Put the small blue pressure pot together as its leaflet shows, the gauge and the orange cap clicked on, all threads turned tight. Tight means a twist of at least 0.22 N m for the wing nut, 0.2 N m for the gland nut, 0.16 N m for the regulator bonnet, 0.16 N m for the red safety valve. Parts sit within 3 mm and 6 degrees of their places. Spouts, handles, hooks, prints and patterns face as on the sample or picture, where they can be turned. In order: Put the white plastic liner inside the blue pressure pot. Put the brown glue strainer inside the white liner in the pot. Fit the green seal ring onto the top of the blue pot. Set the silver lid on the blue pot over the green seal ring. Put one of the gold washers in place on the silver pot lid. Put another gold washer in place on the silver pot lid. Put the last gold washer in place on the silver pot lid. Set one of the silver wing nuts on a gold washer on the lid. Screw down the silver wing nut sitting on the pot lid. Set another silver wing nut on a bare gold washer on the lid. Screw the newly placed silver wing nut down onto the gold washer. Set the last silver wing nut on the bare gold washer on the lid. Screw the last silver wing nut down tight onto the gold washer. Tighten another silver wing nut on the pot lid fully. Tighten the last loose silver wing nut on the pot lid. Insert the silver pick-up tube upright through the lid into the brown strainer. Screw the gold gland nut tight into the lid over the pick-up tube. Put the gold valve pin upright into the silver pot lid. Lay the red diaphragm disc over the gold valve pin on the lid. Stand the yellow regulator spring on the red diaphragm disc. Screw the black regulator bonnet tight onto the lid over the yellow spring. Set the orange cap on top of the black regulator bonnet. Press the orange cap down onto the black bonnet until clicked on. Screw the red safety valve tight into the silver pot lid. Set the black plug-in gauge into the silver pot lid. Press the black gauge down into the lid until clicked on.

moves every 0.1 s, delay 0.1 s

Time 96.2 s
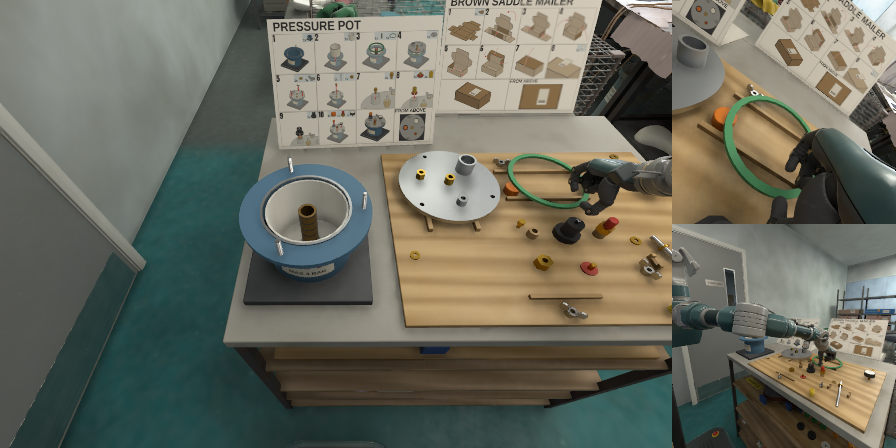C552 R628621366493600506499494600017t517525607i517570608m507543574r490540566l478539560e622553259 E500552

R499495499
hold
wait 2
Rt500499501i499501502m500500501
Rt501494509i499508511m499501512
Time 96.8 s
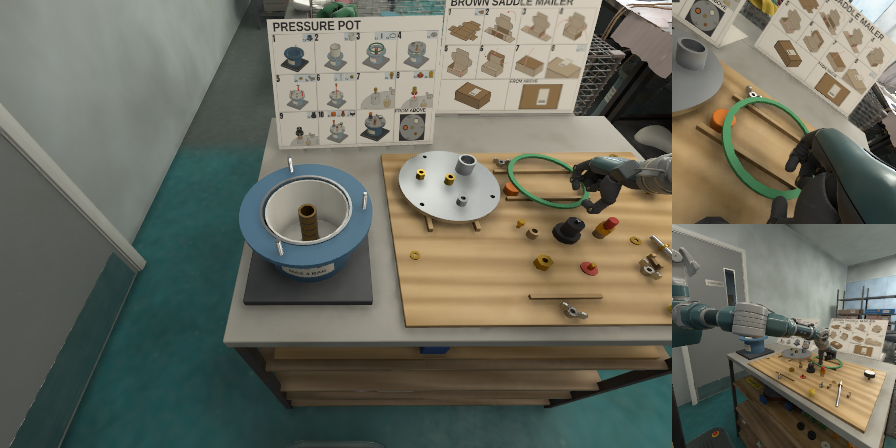C552 R628620366493600506499494600017t517525607i517570608m507543574r490540566l478539560e622553258 E500552

Rt500482517i501522517m498512533
Rt500471515i503530513m499542547
Rt500471507i505523505m500555537
Rt498481500i506510500m502544518
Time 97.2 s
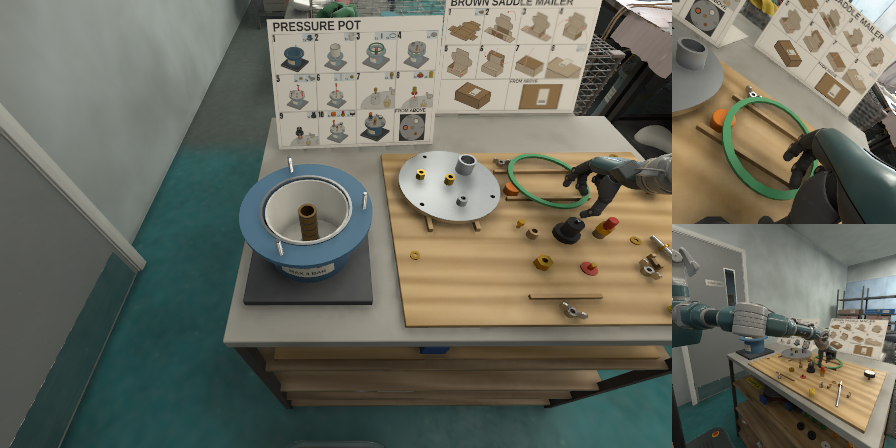C552 R628620366493600506499494600078t517497624i519601625m505579623r490540566l478539560e622553258 E500552

Rt498491499i505505499m502528502
hold
hold
Ri500501500
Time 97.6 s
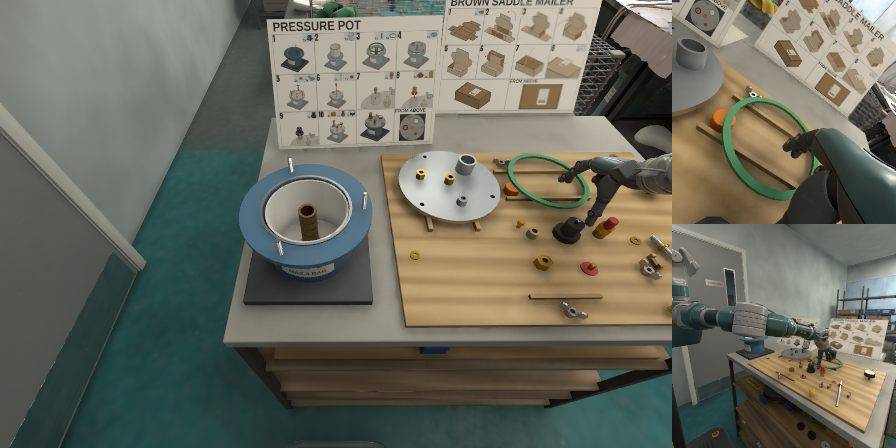C552 R628620366493600506499494600096t515488623i524605624m507606625r490540566l478539560e622553258 E500552

R498495500
R497489504499501499500
R494486514498503498500e495494516
R489489528497506498500e489493531
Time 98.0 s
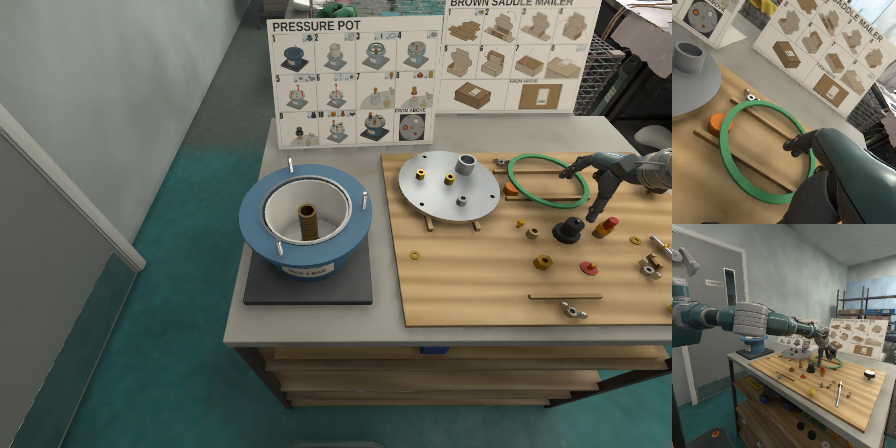C552 R627617369495600505501495600096t515488623i524606624m507606625r490540566l478539560e621552261 E500552

R486493537496507497500e484495542
R486496538496508497500e478497544
R489499529497507497500e480497536
R494505515e488502522
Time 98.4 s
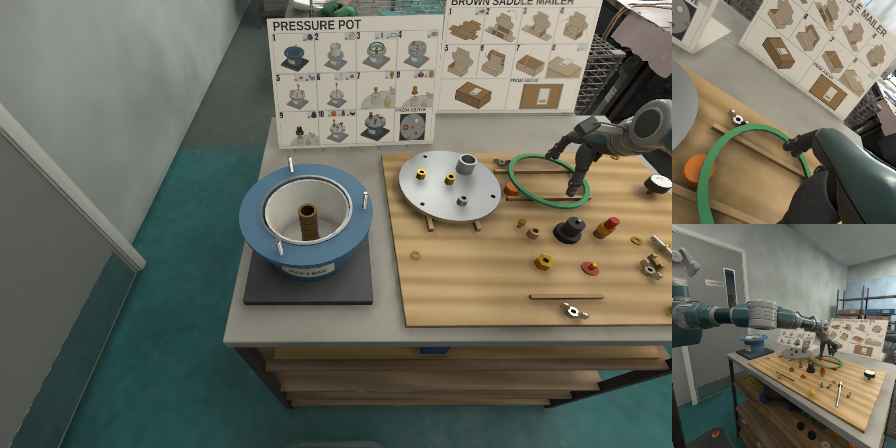C552 R622615384499600499512501599096t515488623i524606624m507607625r490540566l478539560e613549278 E500552

R497507504500501499500
hold
hold
hold
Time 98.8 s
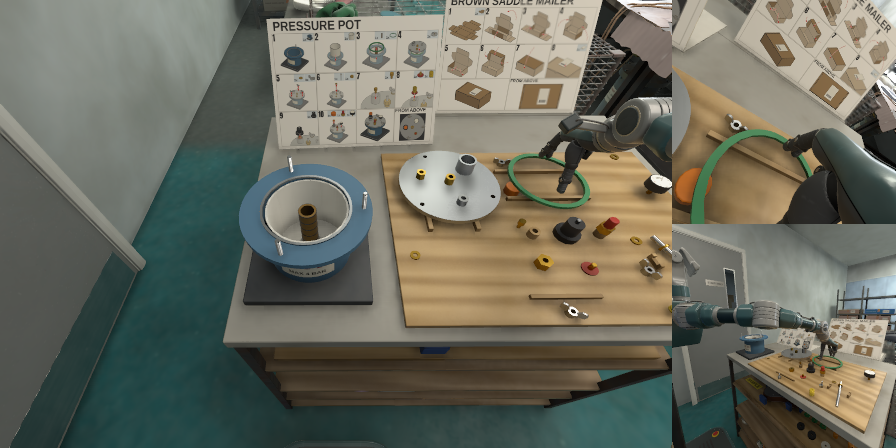C552 R622617385499600499513501599096t515488623i524606624m507607625r490540566l478539560e612550280 E500552

hold
R499499499t499492497i499512495m497513498
hold
hold
hold
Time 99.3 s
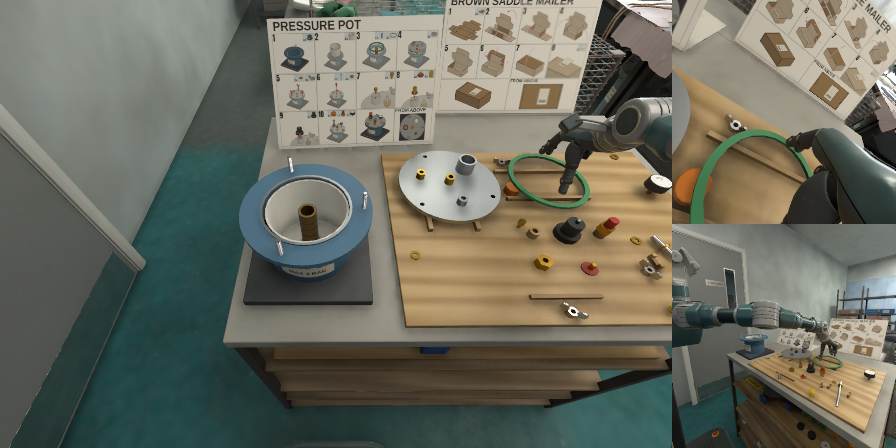C552 R622617385500600499513501599096t515481621i523614621m504618624r490540566l478539560e612550280 E500552

hold
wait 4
R498501499500500497500
R497503498500501495500
R496505498500501492500
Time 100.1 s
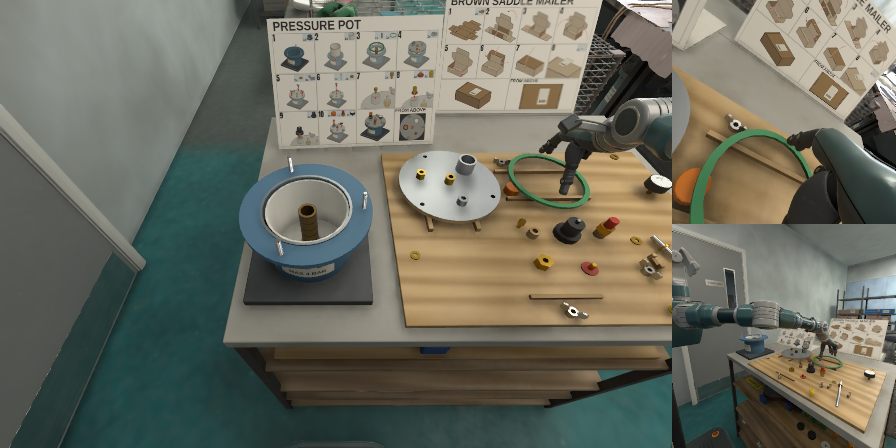C552 R622618385501600499513501599096t514480620i523616620m504619623r490540566l478539560e612550280 E500552

R497506498500500490500
R497507499500500492500
R497509498500500495500
R498510498500500497500
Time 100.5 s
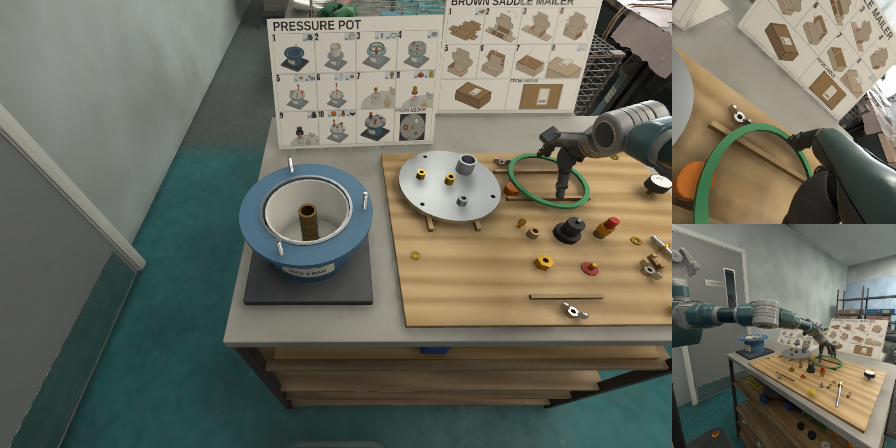C552 R622621385513599499514499599096t514480620i523616620m504619623r490540566l478539560e612549281 E500552

R499508498
R499504499
hold
hold
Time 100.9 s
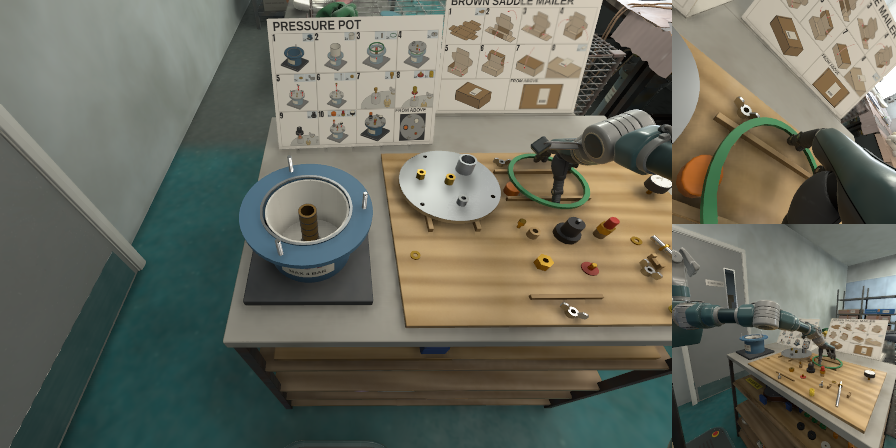C552 R622625385516599499514499599096t514480620i523616620m504619623r490540566l478539560e611550281 E500552

hold
Rt499494497i500506497m500502499
Rt499491495
hold
Rt499494496m500501500
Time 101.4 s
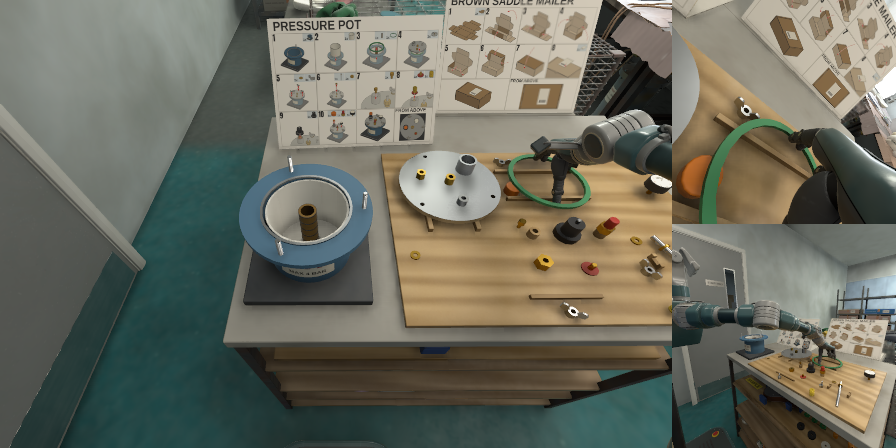C552 R622624385516599499514498599096t514475618i523619618m504620623r490540566l478539560e611550281 E500552

Rt500494496i500504497m500503499
Ri500507496m501505498
Rt501496498i500509494m501507497
Rt501497499m501508497
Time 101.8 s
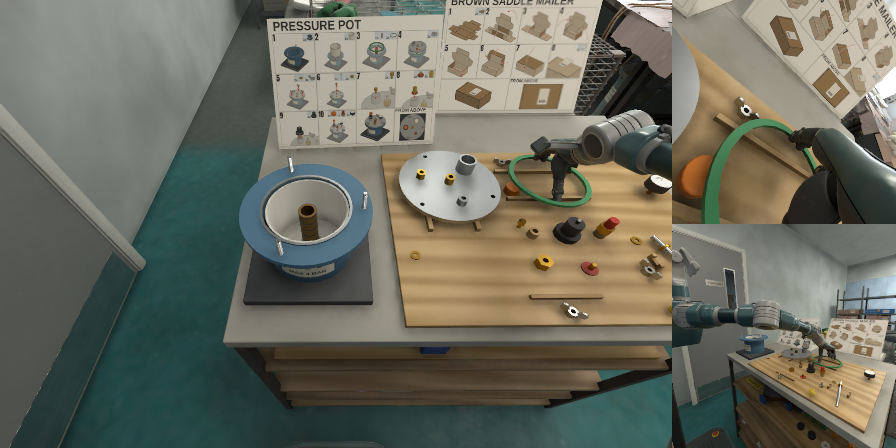C552 R622624385516599499514498599096t513475617i523620617m504621623r490540566l478539560e611550281 E500552

Rt501497498i500506496m501508497
Rt501496498i500501500m501505498
hold
hold
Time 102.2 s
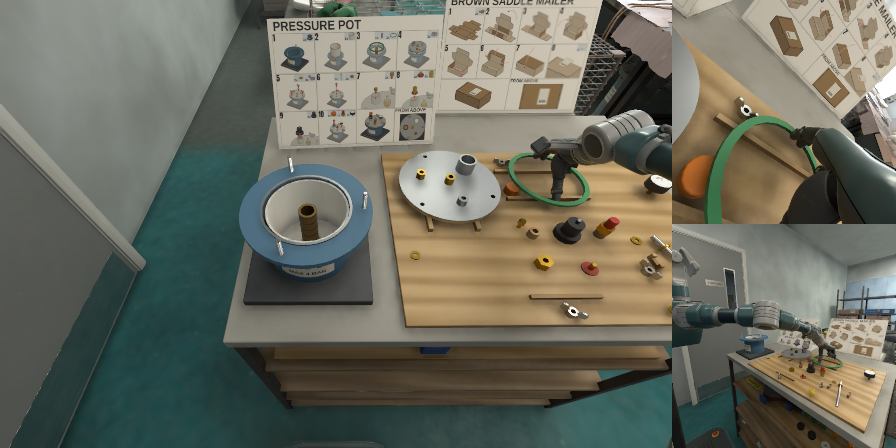C552 R622624385516599499514498599096t514479619i523624615m505625622r490540566l478539560e611550281 E500552

R498495498500500499500t500491495i499496502m498495501
R498490498500500498500i499495503m497492502
R498486499501500498500i499495503m497492502
R498484499501500497500t500497499i500499501m499497501
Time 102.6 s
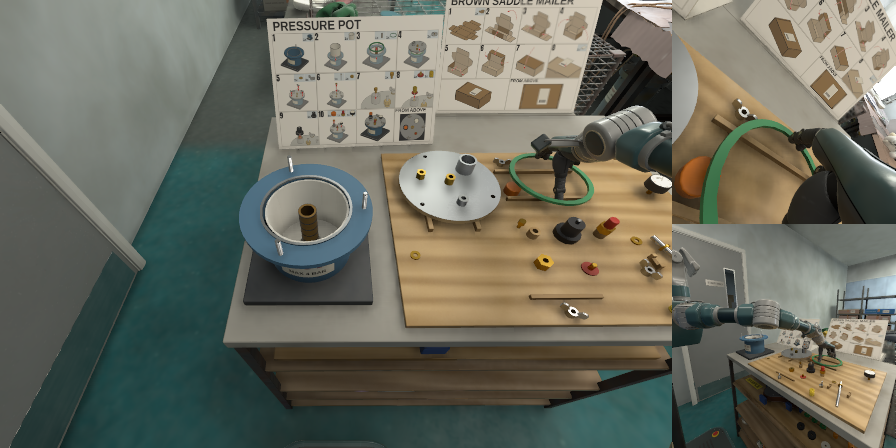C552 R622622385517598500514498599096t514473616i522618619m503618623r490540566l478539560e611550281 E500552

R498484498500500497500t500499500i501504498m501503500
R498485498500500497500i501507496m502505499
R498489499t499494496i501504497
R499492499501500499500t499494497i500501499m501502499
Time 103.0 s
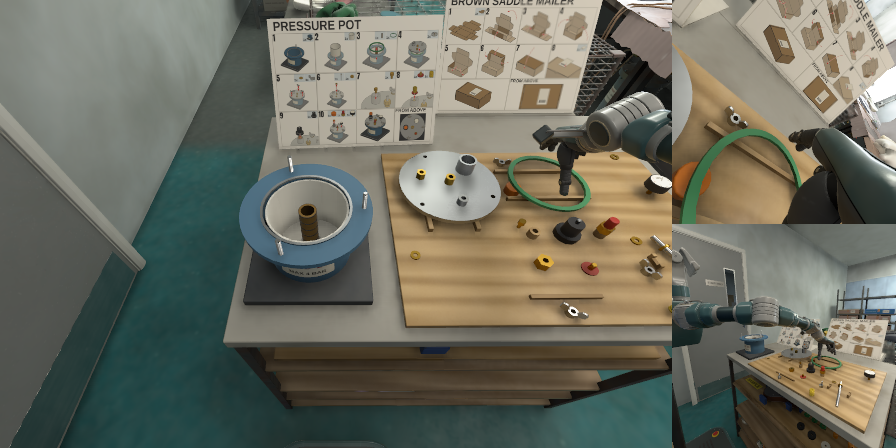C552 R622615385522598500514497599096t515474617i523622616m504620623r490540566l478539560e612547279 E500552

hold
R499498498500500499500t500498499
hold
hold
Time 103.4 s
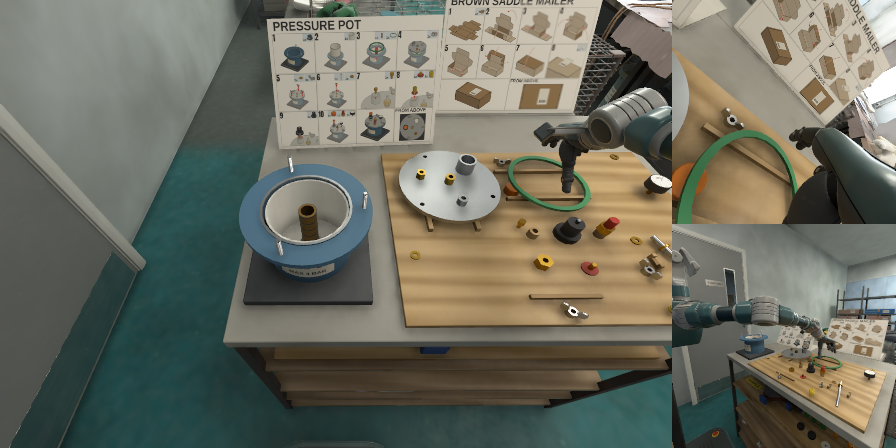C552 R622614385523597501514496599096t514475618i523621616m504621622r490540566l478539560e612547279 E500552

hold
Rt500505503i499493504m500494502
Rt501506503
Rm500495501
hold
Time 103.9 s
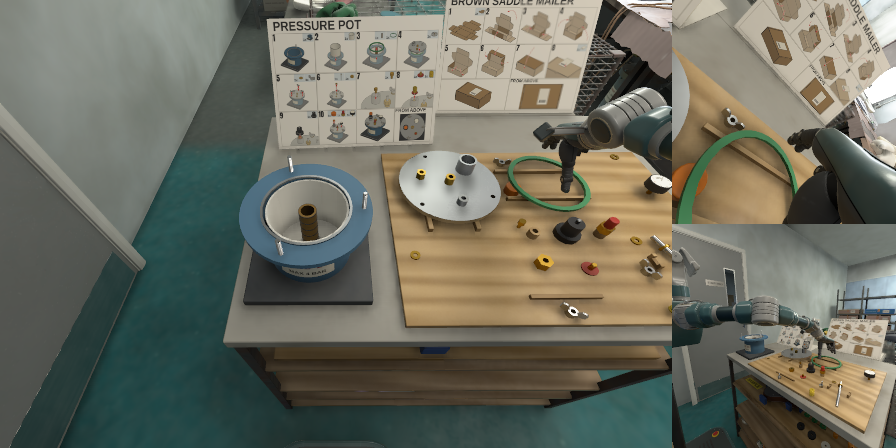C552 R622614385523597501514496599096t515479619i522615620m504616624r490540566l478539560e612547279 E500552

hold
hold
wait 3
R498507497499500502500e497499505
R498515495497500503500e496502507
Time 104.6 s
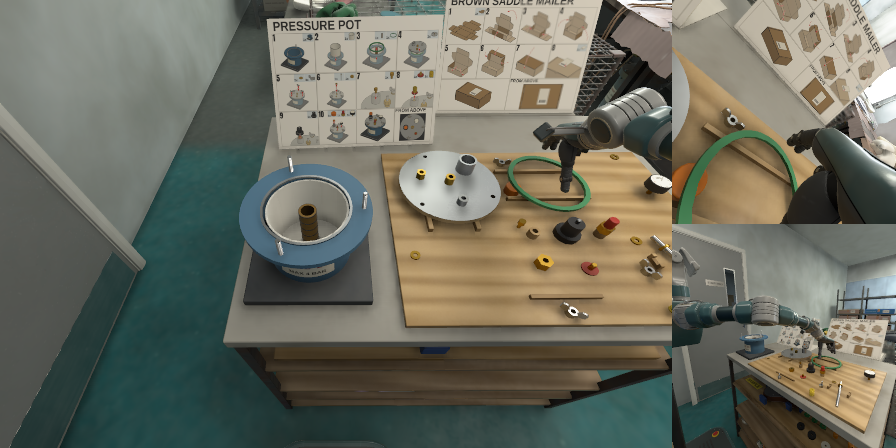C552 R622616385521598500514497599096t515479620i522615620m504615624r490540566l478539560e612546280 E500552

R499517496497500503500e497509506
R499517496497500502500e497511506
R499515496e497507505
R499511498
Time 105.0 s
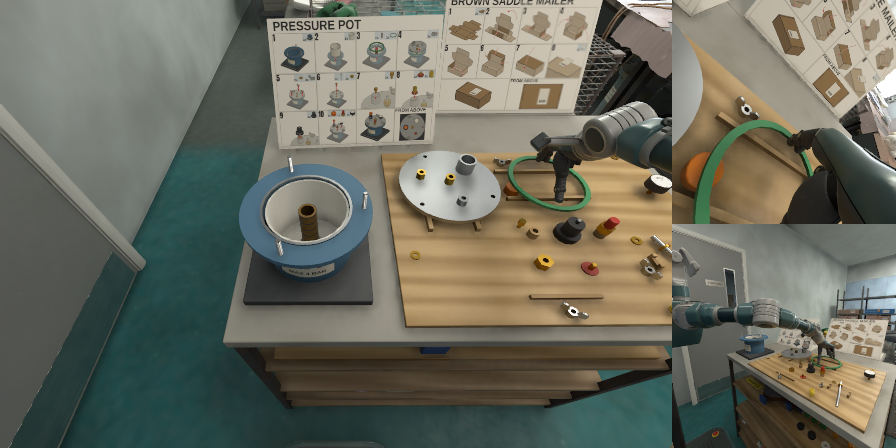C552 R621623383518598496514502599096t515479620i522615620m504615624r490540566l478539560e611548281 E500552

R499505499
hold
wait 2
Rt499492496i501507497m500507499
Rt499490495
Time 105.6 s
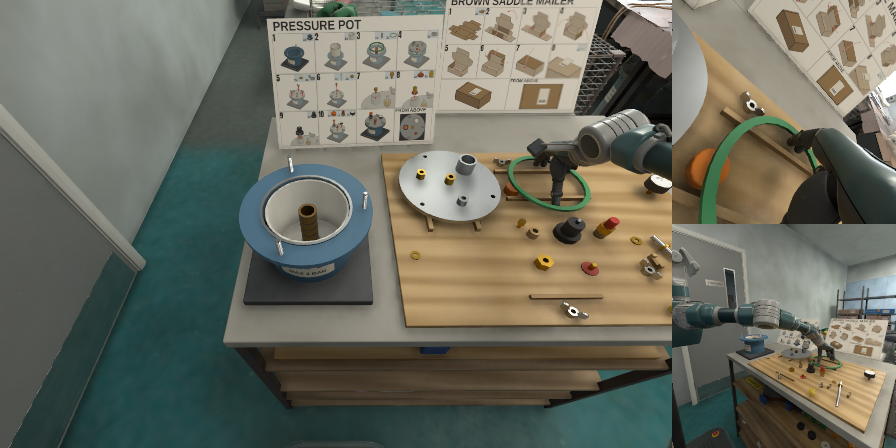C552 R622625383518598496514502599096t515478619i522616620m504617624r490540566l478539560e611550282 E500552

hold
Rt499493495m500503498
Rt498491494m499503497
Ri500502499m499504496
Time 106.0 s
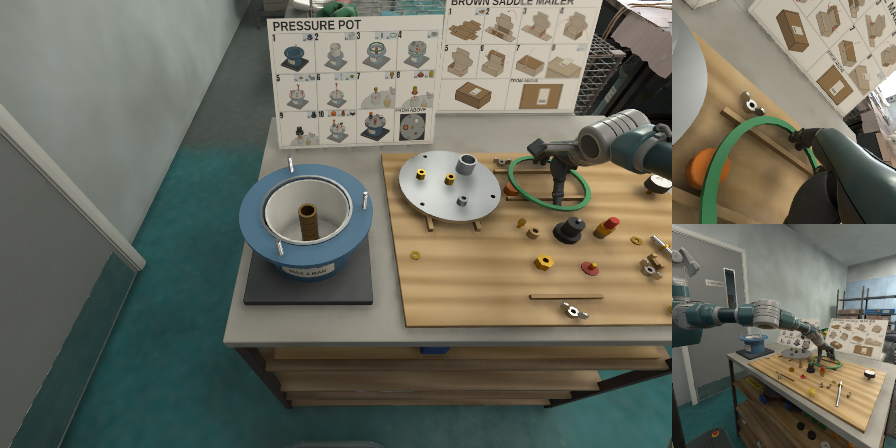C552 R622625383518598496514502599096t514475617i523619618m504619623r490540566l478539560e611550282 E500552

Rt496493495i500505497m499507495
Rt495495496i500507496m499510496
Rt496496497i501508495
Rt499496497i501508494m500507499
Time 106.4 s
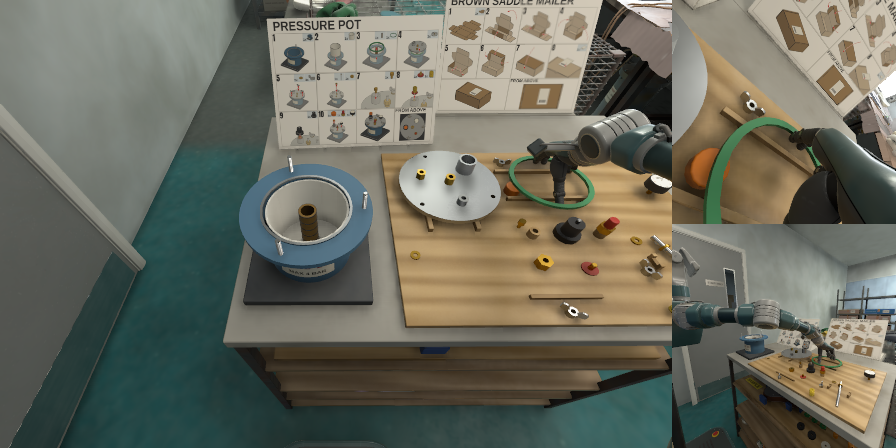C552 R622625383518598496514502599096t509476617i522621617m503622621r490540566l478539560e611550282 E500552

hold
Rt504498500i500494504m501494503
Rt505500501i500495503
Rt502499501i500497502
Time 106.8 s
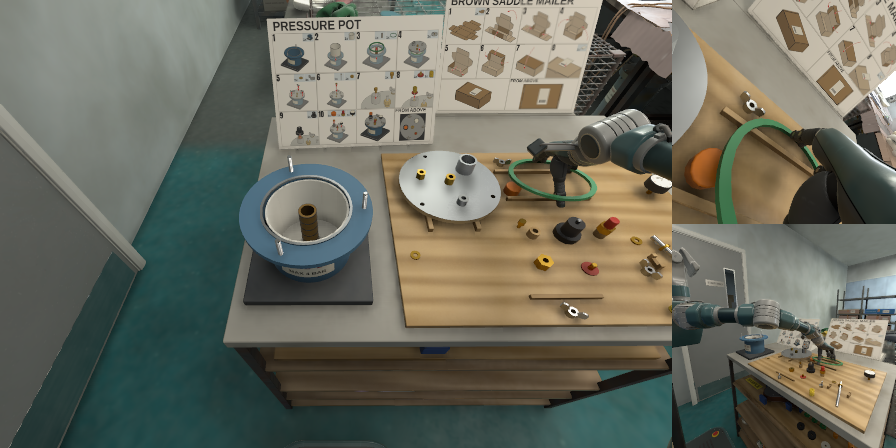C552 R622625383518598496514502599096t511471615i523622616m504624621r490540566l478539560e611550282 E500552

Rt500499499i500501499
Rt498499499
Rt499497498
Rt502505503i501509494m500510496
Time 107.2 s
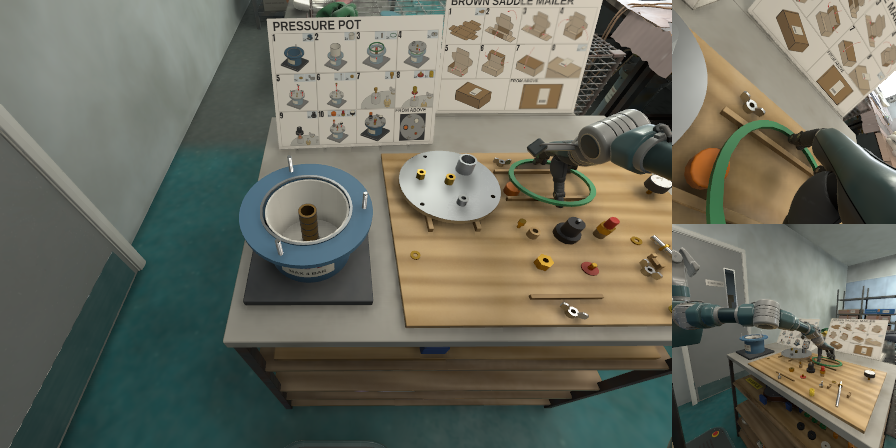C552 R622625383518598496514502599096t511471615i523618619m504621623r490540566l478539560e611550282 E500552

Rt503516508i501509494m500515493
Rt505529510i501508495m500518490
Rt505529507m500516490
Rm500501499
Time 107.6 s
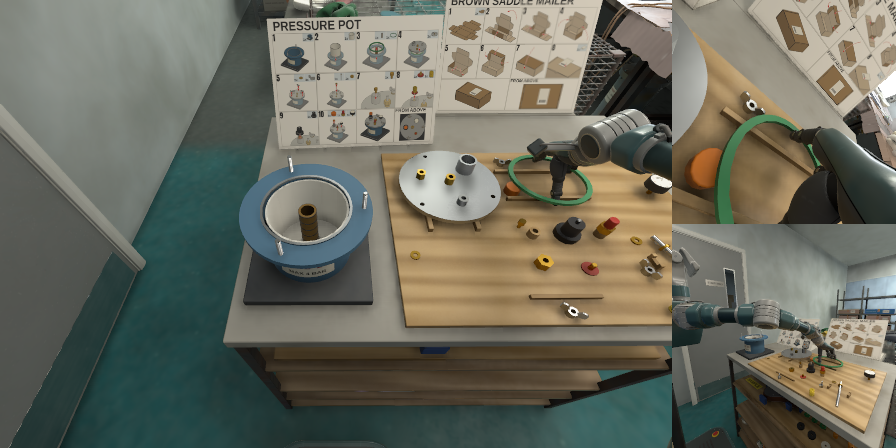C552 R622625383518598496514502599096t515492624i524624615m504638614r490540566l478539560e611550282 E500552

Rt501506500m500492505
Rt501503500m500489507
Rt501500500m500493505
Rt501504501
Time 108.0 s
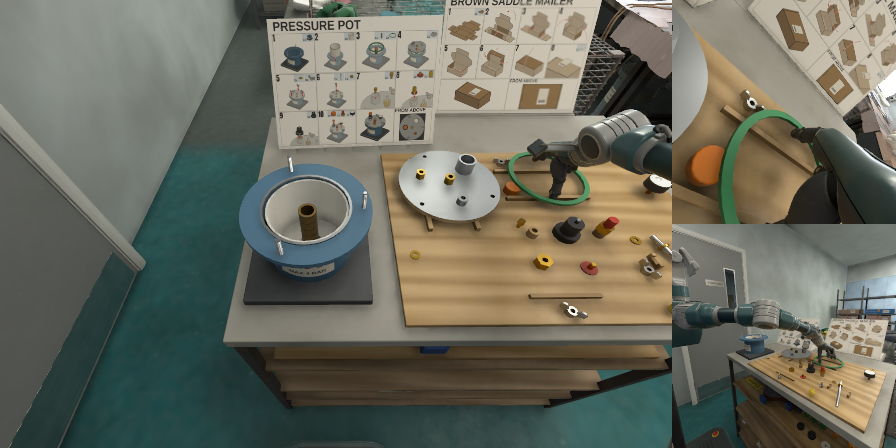C552 R622625383518598495514502599096t517497624i524627613m504632618r490540566l478539560e611550282 E500552

Rt502509502
Rt503514503m500499500
Rt504517503
hold
R498499500t503511502
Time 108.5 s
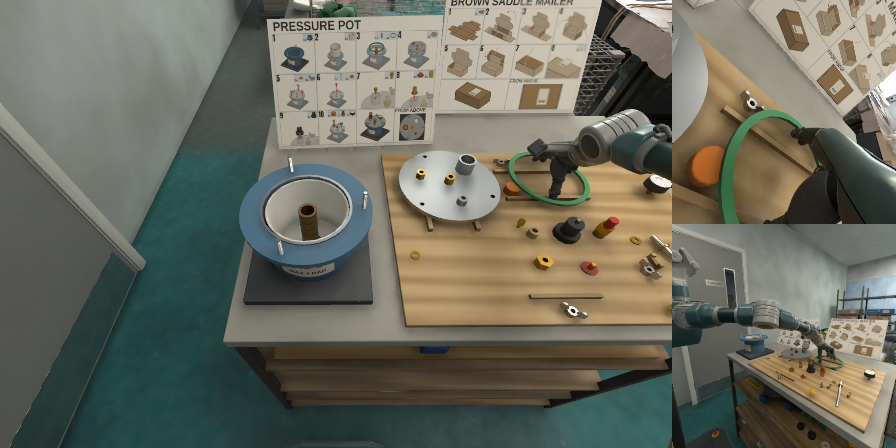C552 R622625383518598495514502599096t517498625i524627613m504629620r490540566l478539560e611550282 E500552

R497498498t502506501
R497496495t501500500
R497495494t501492498
R498495494t500486496
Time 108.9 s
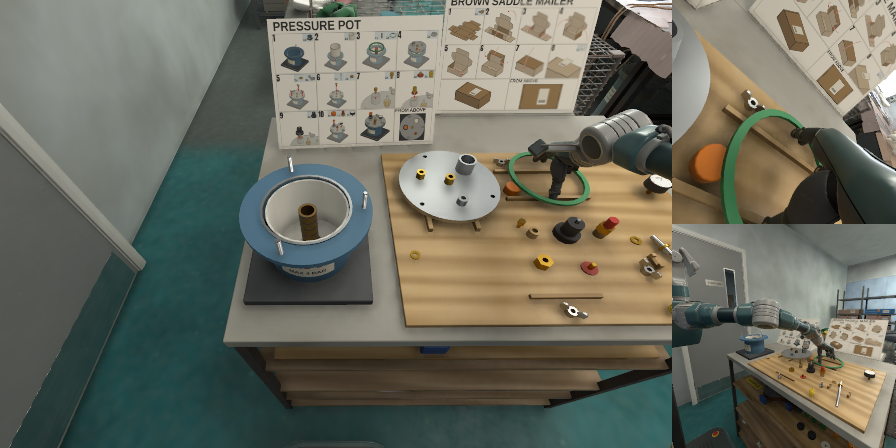C552 R621624382518598496513502599096t518500626i524627613m504629619r490540566l478539560e612549280 E500552

R499496495t498492498
Rt498500500
Rt498505501
hold
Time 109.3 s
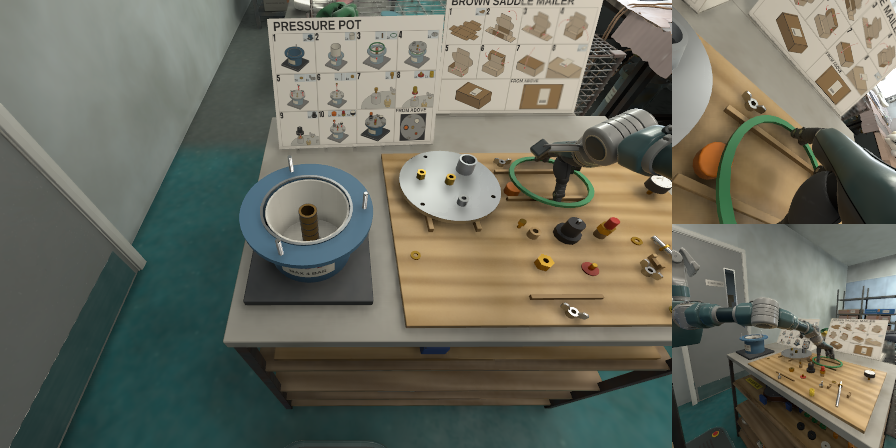C552 R621623381518598496514502599096t516492624i524627613m504629619r490540566l478539560e613549279 E500552

Ri500501499
hold
R499500498
hold
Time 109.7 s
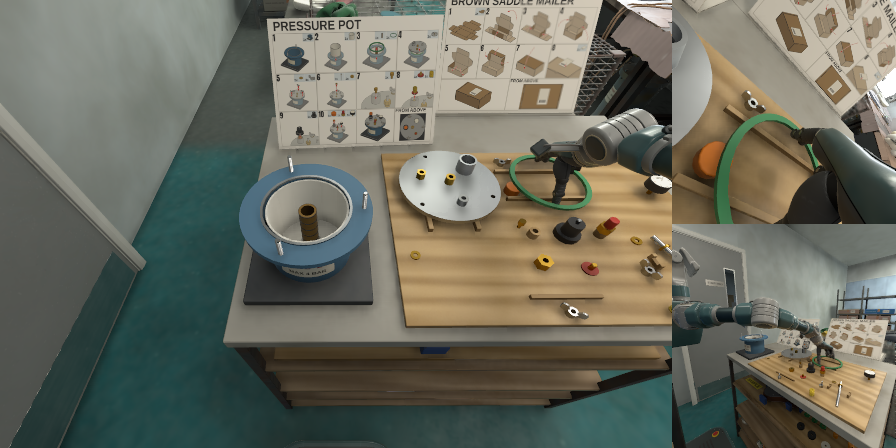C552 R621623381518598496514502599096t516495624i524625614m504629619r490540566l478539560e613549279 E500552

hold
hold
R500501499498500499500
R501504499496500497500
R500506500496500497500
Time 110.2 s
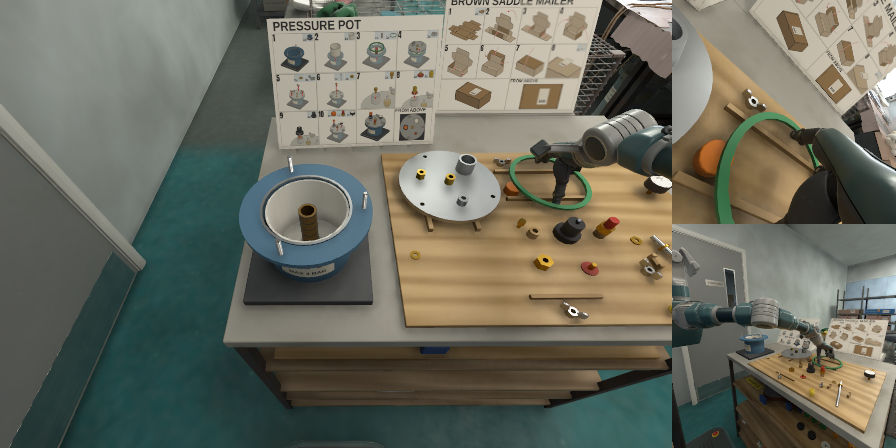C552 R622624380519598494514504599096t516495624i524625615m504629619r490540566l478539560e612549280 E500552

R500505500497500497500
R500503502
R500501503
R500499502
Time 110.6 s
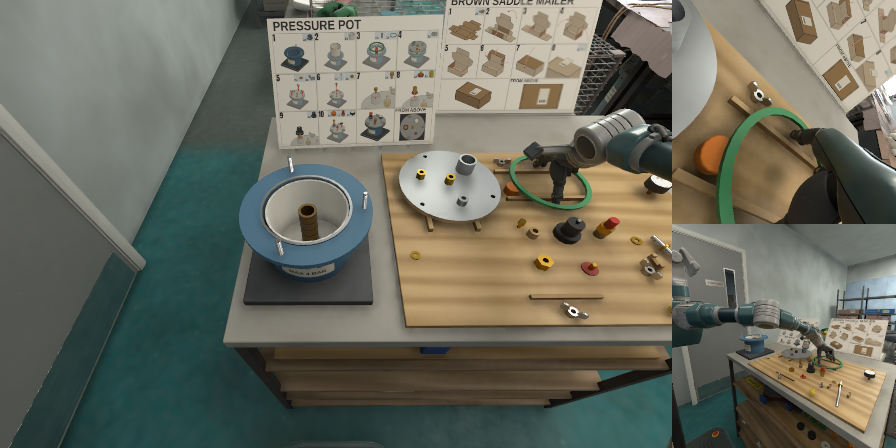C552 R622626381523597490514507599096t516495624i524625615m504629619r490540566l478539560e610549282 E500552

hold
hold
hold
Rt498488497i501506496
Rt497479493
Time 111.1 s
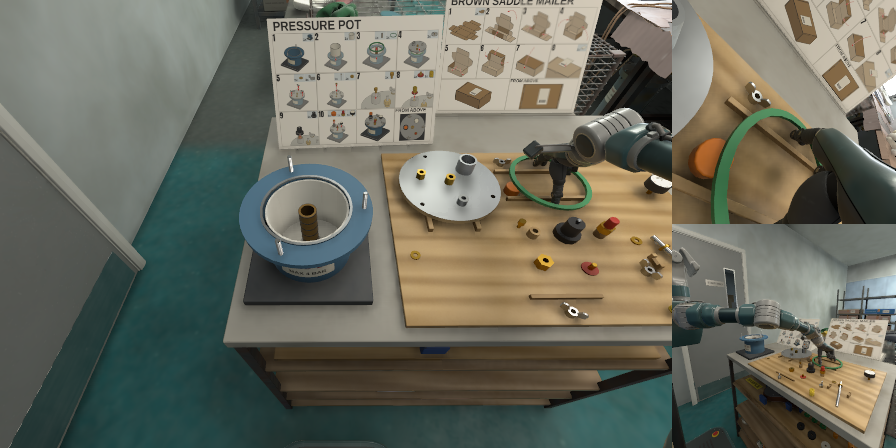C552 R622626382523597490514507599096t515492624i524626614m504629619r490540566l478539560e610550283 E500552

Rt497478490
hold
Rt500487493i500506495m500503499
Rt506488493i500507494m499506497
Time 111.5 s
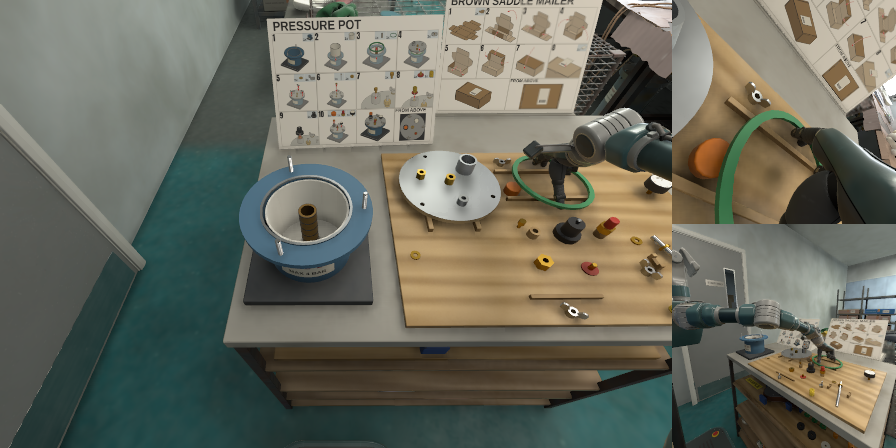C552 R623626382523597490514507599096t512473616i524629611m504628620r490540566l478539560e610550283 E500552

Rt512492494i500506494m499507496
Rt513494495i500501499m499506496
Rt509498498m500506496
Rt501501501i500499500m500504496
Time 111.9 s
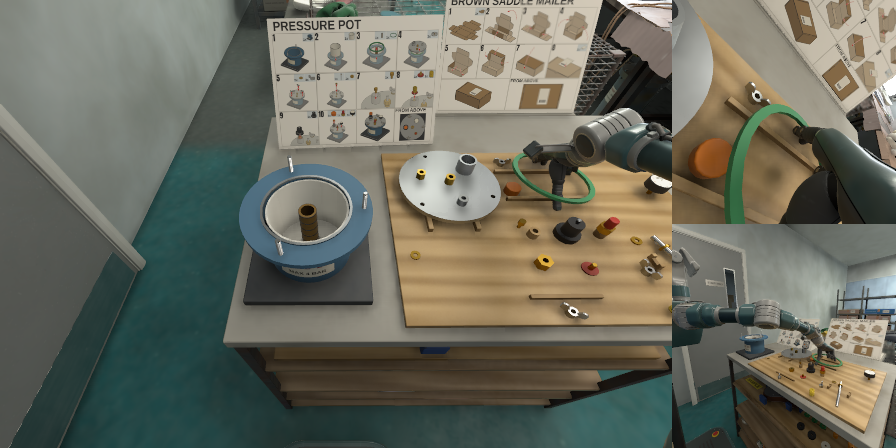C552 R623626382523597490514507599096t524467612i524631610m504632618r490540566l478539560e610550283 E500552

Rt494502503m500501499
Rt489502502m500496502
hold
R498494498t494500500m500496503
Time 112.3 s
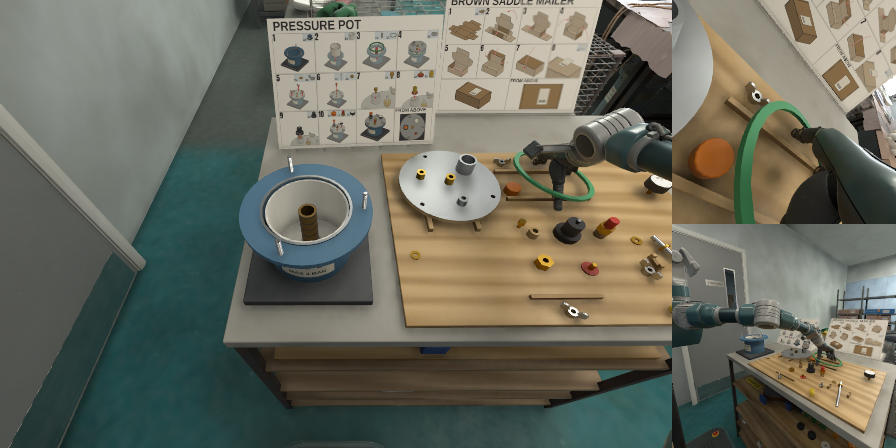C552 R623626382523597490514507599096t517469614i524627613m504631618r490540566l478539560e610550283 E500552

R498488498t497500500
R499481499t499500500m500500501
R497477497t499497498i501506496
R492475491500499500500t500497498i501508494
